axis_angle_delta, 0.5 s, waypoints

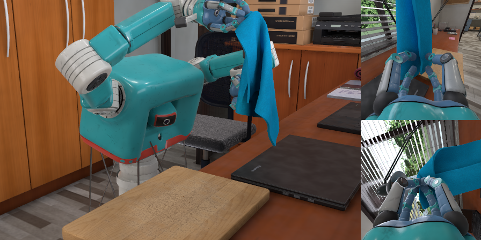R 553 -296 379, 97 -22 -7, 16 86 -49, 0, tips 0 -6 120, 7 0 121, 0 6 119, -10 0 123. L 557 -253 193, 48 -88 -3, -61 -36 70, 29, tips 0 21 123, 21 0 123, 0 -21 123, -21 0 123. Camera 952 -1126 399, -54 80 -27, 83 56 0

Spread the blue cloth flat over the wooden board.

right position: 0.0 0.0 0.0; rotation: 0.58 -0.80 -0.17 0.3; thumb: 0.0 2.7 -2.4; index: -3.7 0.0 -4.1; middle: 0.0 -3.6 -3.6; ring: 4.1 0.0 -4.4
left position: -0.4 -1.1 -0.2; rotation: 0.03 0.03 -1.00 11.6; gripper: 2.9; thumb: 0.0 0.0 0.0; index: 0.0 0.0 0.0; middle: 0.0 0.0 0.0; ring: 0.0 0.0 0.0
